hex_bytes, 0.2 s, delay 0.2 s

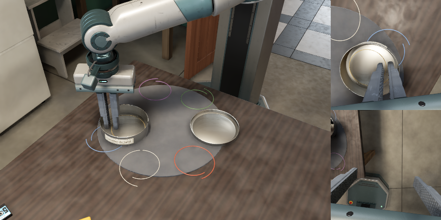R -257 329 883, 0 100 0, -75 0 67, 128. L -129 597 601, 0 100 1, -100 0 3, 11. Camera 615, 1 68 74, 100 -1 0

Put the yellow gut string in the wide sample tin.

8008008008008008000007FD800740800800800E9F
